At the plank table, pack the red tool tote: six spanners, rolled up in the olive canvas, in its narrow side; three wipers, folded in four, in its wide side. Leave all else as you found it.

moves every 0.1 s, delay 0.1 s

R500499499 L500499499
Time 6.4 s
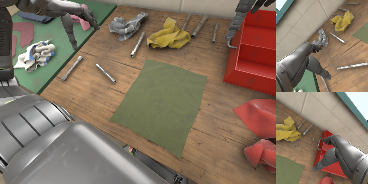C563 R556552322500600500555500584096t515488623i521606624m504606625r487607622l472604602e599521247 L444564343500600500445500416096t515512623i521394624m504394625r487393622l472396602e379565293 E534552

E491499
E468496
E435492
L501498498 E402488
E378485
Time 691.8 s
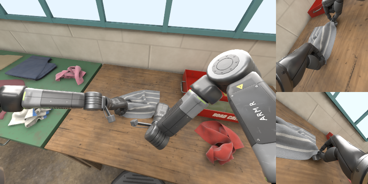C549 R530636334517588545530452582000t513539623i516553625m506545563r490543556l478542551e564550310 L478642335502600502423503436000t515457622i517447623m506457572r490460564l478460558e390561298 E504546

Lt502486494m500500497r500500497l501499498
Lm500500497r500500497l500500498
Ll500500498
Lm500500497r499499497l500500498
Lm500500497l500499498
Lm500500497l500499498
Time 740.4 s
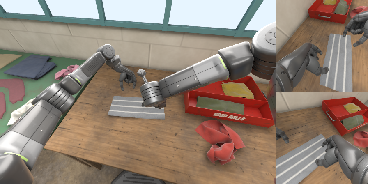C549 R514621337466591524587521545038t515511624i515583626m506544574r491540566l479539559e575531304 L487622364502588452413478456037t515489624i515417625m506457574r490460566l479461560e427580311 E504546

R483505493504516495500t500498500i500502500e465521509 L513504495501515494500t500503500i500498500e520495503
R483509492504516495500t500498500i500503500e461520507 L513509492500515494500i500498500e521501503
R482506494504516495500t500498500e464522505 L512506493501515494500t500502500i500497500e522498503
R482507493503516495500t500497500i500503500e468529503 L512505494501515493500t500502500i500497500
R482507493504516494500e469533501 L513506493501515493500t500502500
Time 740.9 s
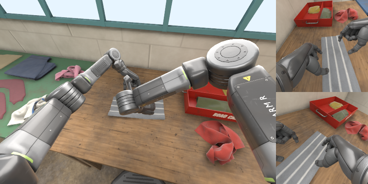C549 R506626335483591538598510519042t515508624i515586626m506544574r491540566l479539559e558544309 L493627362498588453402488482042t515492624i515414625m506457574r490460566l479461560e437581313 E504546

R484507494504515495500e472532499 L513506493501514494500
R490504496503509497500e482520498 L508503495501509497500e517490504
R497500498501503499500e494507499 L503500498501504499500e507488503
hold
Le498492503
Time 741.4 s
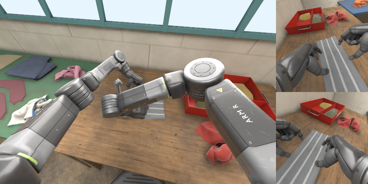C549 R500629333496590543600503502045t515506624i515588626m506544574r491540566l479539559e546556309 L497629360497589454400496499044t515494624i515412625m506457574r490460566l479461560e446577315 E504546

hold
R501499499 Le498490503
Le499489503
R499500498501502500500t500499500i500501500 L501499498500501499500t500501500i500499500
R494502497502506498500e490515498 L505502496500505498500
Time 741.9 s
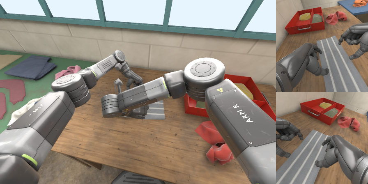C549 R501629333496590543600504502045t515506624i515588626m506544574r491540566l479539559e547556309 L497629360497589454400496499044t515494624i515412625m506457574r490460566l479461560e444573316 E504546

R491503496502508497500t500499500e486521496 L507503495500508497500t500501500i500499500e527497500
Le522494500
L502498499
R501499499500500500500 L501499498e503495501
Le501494502
